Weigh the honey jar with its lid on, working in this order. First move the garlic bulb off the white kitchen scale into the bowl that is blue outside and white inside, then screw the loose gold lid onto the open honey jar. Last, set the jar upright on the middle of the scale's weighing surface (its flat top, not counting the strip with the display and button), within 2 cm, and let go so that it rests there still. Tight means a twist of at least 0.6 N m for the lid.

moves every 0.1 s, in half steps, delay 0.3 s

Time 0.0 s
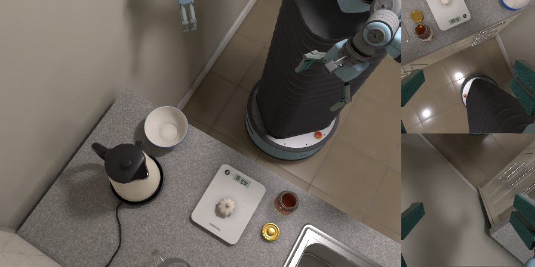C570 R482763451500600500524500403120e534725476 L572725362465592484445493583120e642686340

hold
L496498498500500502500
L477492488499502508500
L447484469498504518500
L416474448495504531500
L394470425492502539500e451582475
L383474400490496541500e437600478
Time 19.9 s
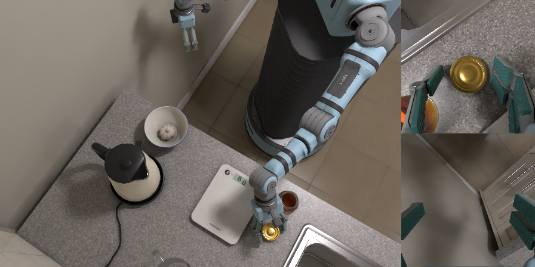C570 R482793451500600500524500403120e534755476 L551811280520584449407500464074e582765352

L500498500500500500500
hold
hold
hold
hold
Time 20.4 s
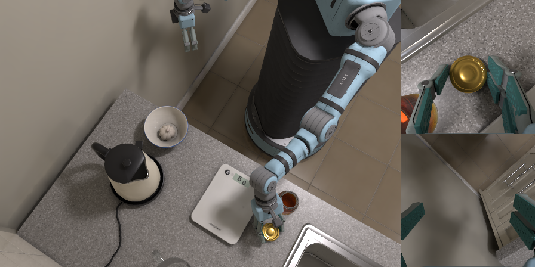C570 R482793451500600500524500403120e534755476 L551811280519584449407500464059e582765352

L502490502
L502474502
L504450502
L506430501
L511422505500504500500
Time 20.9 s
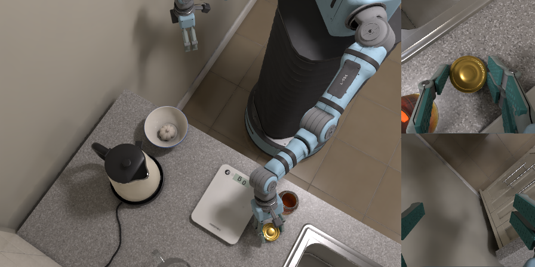C570 R482794451500600500524500403120e534755476 L551809280519584449407500464058e583765352

L515420508500508498500
L523434510500516498500
L530452513502524498500
L536468514502530500500
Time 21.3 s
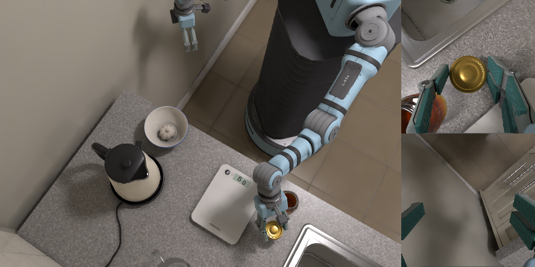C570 R482794451500600500524500403120e534755476 L552795281517584448406499467058e586763349

L538480516502534500500
L536486516504534498500
L530488515504528498500
L519490510504520500500
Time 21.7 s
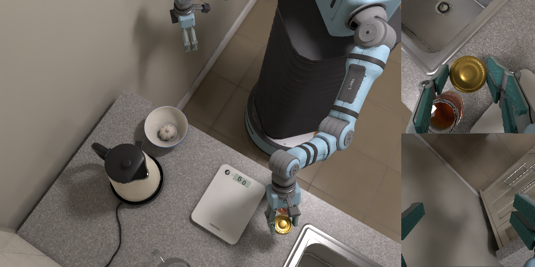C570 R482794451500600500524500403120e533755476 L558785284507583445401499485058e603765343

L513492509504514500500
hold
hold
hold
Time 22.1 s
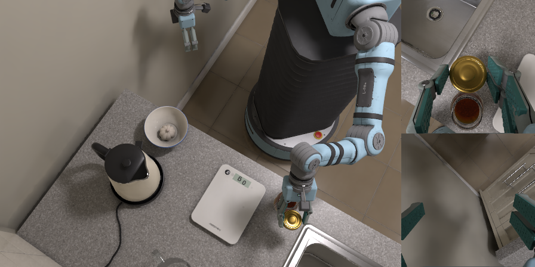C570 R483793451500600500524500403120e534755476 L564783287498583445400500504058e617759338

L501500508
L500502518
L499504532
L501506544
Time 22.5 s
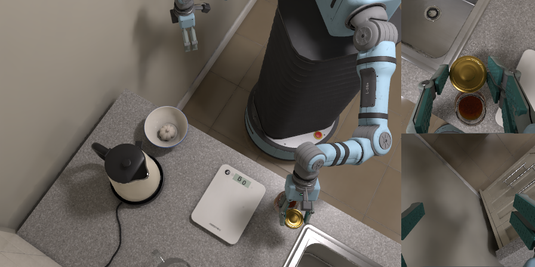C570 R482793451500600500524500403120e534755476 L564783287497584446400500506058e618759338

L499508550
L501510550
L500510540
L501510526
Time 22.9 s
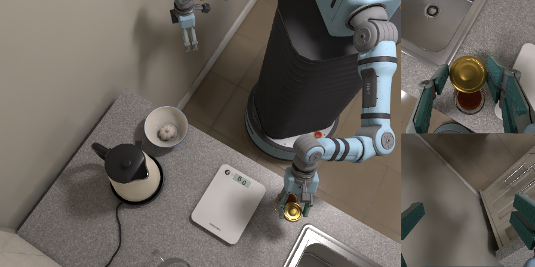C570 R482793451500600500524500403120e534755476 L564784295497583444400500506058e620759338

L499508512
L500506504
L500502500
hold
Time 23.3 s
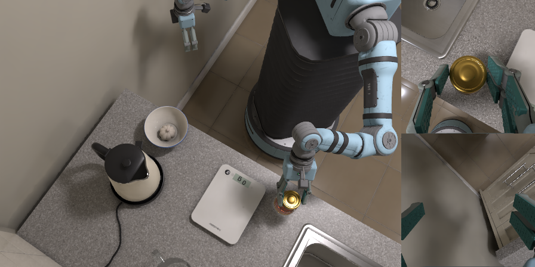C570 R482793451500600500524500403120e534755476 L564786302497584445400500506058e621760338

hold
L500502502
hold
L500504502
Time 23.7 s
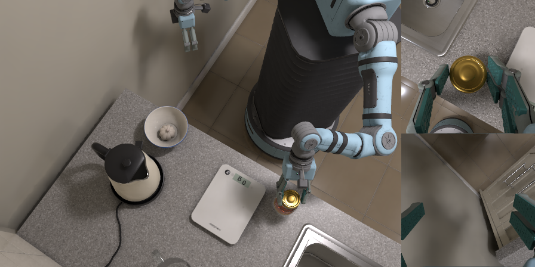C570 R482793451500600500524500403120e534755476 L564786302497584446400500506058e621760338

L500506502
L500508500
L500508500
L500508500
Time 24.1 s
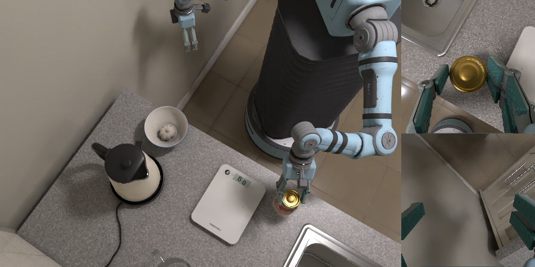C570 R482793451500600500524500403120e534755476 L564787303497584446400500506058e621761339

L500506502
hold
hold
hold
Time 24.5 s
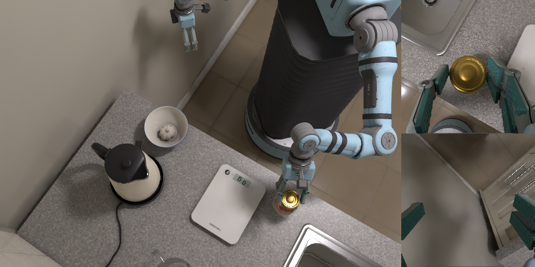C570 R482793451500600500524500403120e534755476 L564789303497584446400500506058e622761339

L500504500502500500532
hold
hold
hold
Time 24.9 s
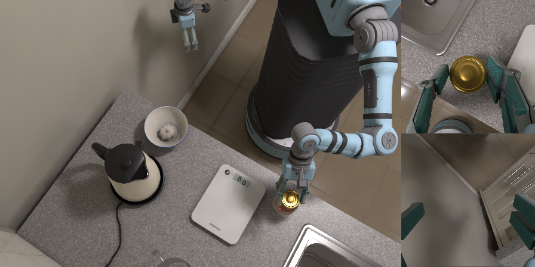C570 R482793451500600500524500403120e534755476 L564789303497584446400500506059e622761339

hold
L500498502
R500498500500498500500 L500500500498500500500
R500496500500494500500 L500504500494502501500
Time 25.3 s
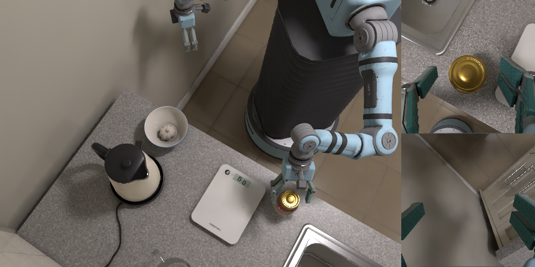C570 R482793451500600500524500403120e534755476 L564789303497584446400500506091e622761339

R498494498500488500500 L500510500488506503500
R496490496498480502500 L500516498482508504500
R495486494498472502500 L502522498478510504500
R495484494498468502500 L502526498473514507500
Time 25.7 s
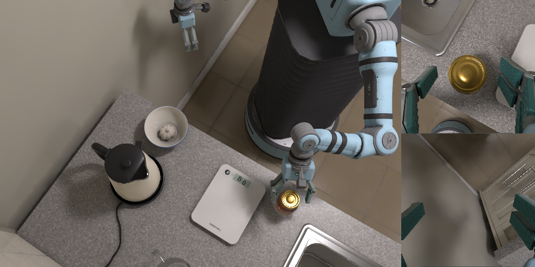C570 R482793450500600500528500404120e533754476 L564790302495581442400499508091e624760339

R495482492500464504500 L500530500471516507500
R493480493500464504500 L498530500471516507500
R493482493498464502500 L498530498471516509500
R493482493498464502500 L498530498471516507500
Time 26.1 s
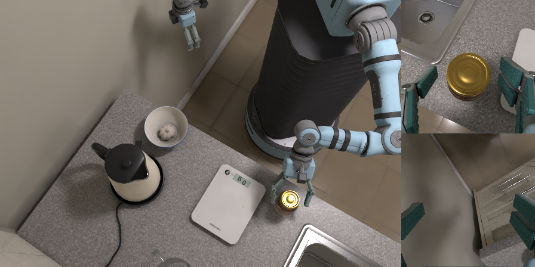C570 R481790449498600499550500413120e533751475 L564796302486568428402498517091e632758339

R493482495500464504500 L500530500469516507500
R495482494500464504500 L500530500469514507500
R495482494500466504500 L502528500471514507500
R497484494500470502500 L502524500473512507500
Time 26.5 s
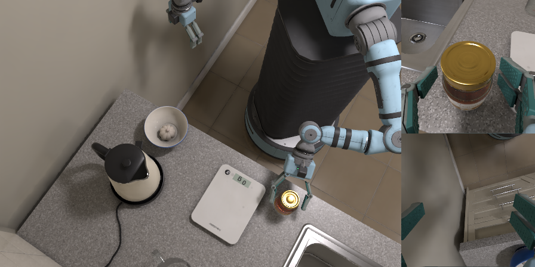C570 R480786448497600498572501430120e532747475 L564803301473549417404497529091e638767343

R498488496500478502500 L502518502478510504500
R498492498498486502500 L500512502486506501500
R498496498498492502500 L500508500492504501500
hold
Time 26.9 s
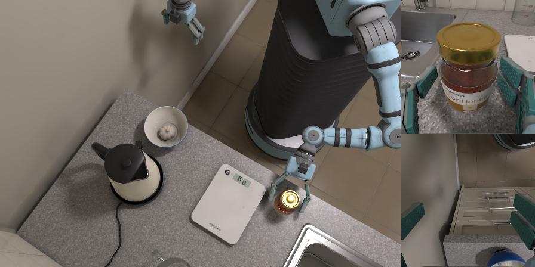C570 R479782446495600498585503448120e532744475 L564808301463531412408499538091e644778352

R500500500
hold
hold
R500500500500500500460 L500500502500500500467
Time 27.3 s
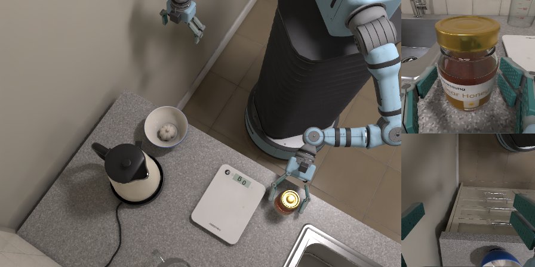C570 R479782446495600497587503451120e532744475 L564809301462528412408500540091e644780354

R500500500500500500460
R500500500500500500461
hold
hold
hold
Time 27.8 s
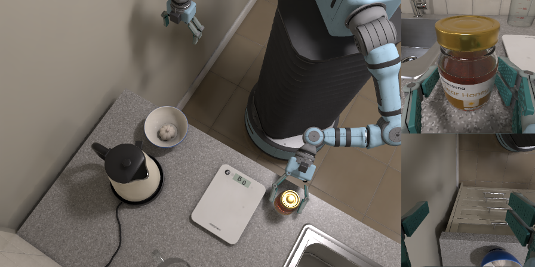C570 R479782446495600497587503451094e532744475 L564809301462528412408500540068e644780354

L498498502
R500498502500498500500 L497492506
R500498502500494500500 L491482513
R500498502500490500500 L484470522
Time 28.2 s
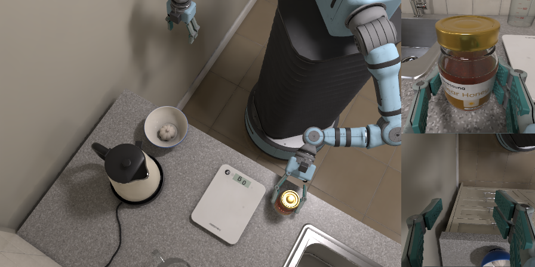C570 R479782446495600497587503451078e532744475 L564809301462528412408500540068e644780354

R500498502502486500500 L481462528498502500500
R500496502502482500500 L479460528496506500500
R500496500500478502500 L478462520492514499500
R500494500500474502500 L477468508490522497500
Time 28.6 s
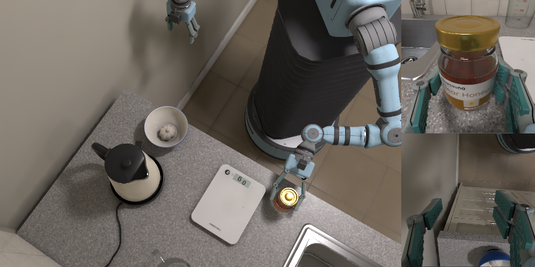C570 R478782446495600497590503456078e532743475 L561805305462528412408501540068e643781354

R500496500500474502500 L474476505492528497500
R500496500500476502500 L469484509494534499500
R500496500500474502500 L462486518494538499500
R500494500502474502500 L457490527498538498500
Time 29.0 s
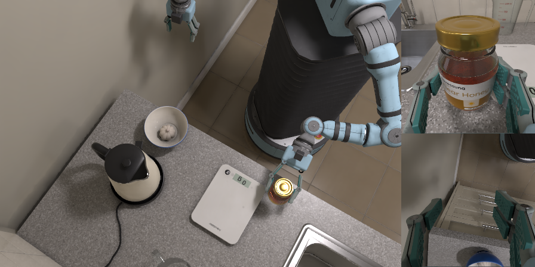C570 R478781446495600497596504472078e532743475 L556798308452524416414504551068e644774350

R498494500502474502500 L455492533502538498500
R498494500500474502500 L456494539502538500500
R500496500500474500500 L456494543504538500500
R500496500502476500500 L456494545504538502500
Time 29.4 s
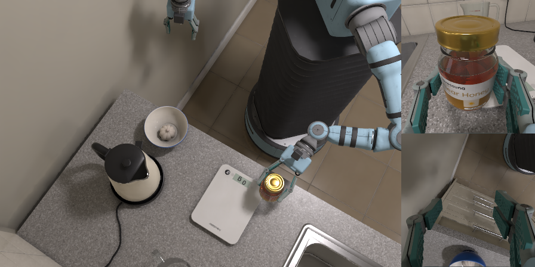C570 R478780445494600497599506491078e532742474 L548796312431523431431507572068e644762343

R500494502502476502500 L459496547504538502500
R500494502500474502500 L461496550504538502500
R500496500500474502500 L465494552506536499500
R500496500502474502500 L467494554506538499500
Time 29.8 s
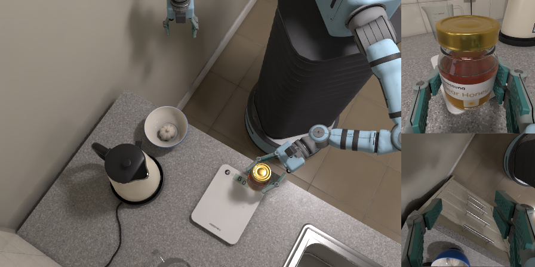C570 R478779445494600497599506511078e532740474 L538795321415524454453504588068e642757341

R500494500502474502500 L471494553504538500500
R500494500500476502500 L477494553502538500500
R500494500500476502500 L479494552502538500500
R500496500502474502500 L481496552502538500500
